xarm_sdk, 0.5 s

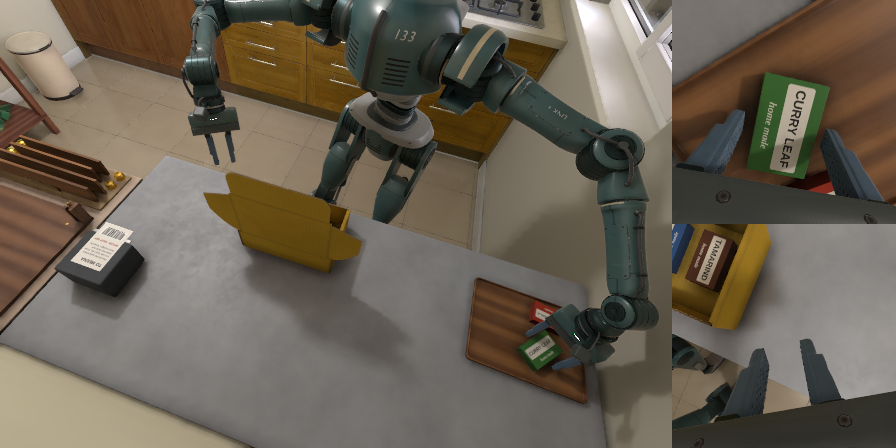R 488 -187 146, 23 35 -91, 83 -55 0, 30. L 329 701 31, 17 -6 -98, -40 -92 -1, 71. Base. Camera 804 383 762, -47 -30 -83, -63 77 8
right.set_servo_cartesian([488.2, -187.1, 146.4, -179.7, -24.8, 56.2])
right.set_gripper_position(235)
left.set_servo_cartesian([328.8, 700.8, 31.3, -179.6, -10.2, -23.5])
left.set_gripper_position(549)
base.move(0.0, 0.0, 0.0)

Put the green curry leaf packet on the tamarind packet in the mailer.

right.set_servo_cartesian([488.1, -187.2, 146.4, -179.7, -24.8, 56.2])
left.set_servo_cartesian([330.4, 699.9, 25.0, -179.5, -10.3, -23.6])
left.set_gripper_position(526)
base.move(0.1, -0.1, 0.0)
